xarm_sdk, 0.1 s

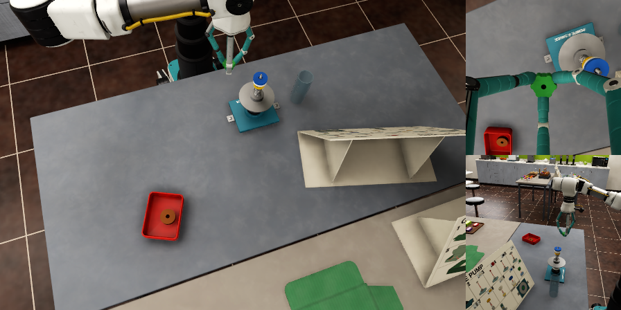R 449 -59 1078, 0 0 -100, 83 56 0, 22, tips 0 -17 199, 15 9 199, -16 9 199. Base. Camera 934 -310 1791, -32 19 -93, 43 90 4
arm.set_servo_cartesian([449.0, -59.3, 1078.0, -179.9, -0.1, 123.9])
arm.set_gripper_position(106)
arm.move_thumb(0.0, -16.6, 199.3)
arm.move_index(14.8, 9.0, 198.8)
arm.move_middle(-15.7, 8.9, 198.9)
base.move(0.0, 0.0, 0.0)

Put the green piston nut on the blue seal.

arm.set_servo_cartesian([468.9, -19.3, 1081.9, -179.9, -0.2, 134.9])
arm.set_gripper_position(35)
arm.move_thumb(0.0, -1.9, 194.0)
arm.move_index(0.9, -2.8, 192.9)
arm.move_middle(-1.4, -3.5, 192.9)
base.move(0.0, -0.2, 0.0)
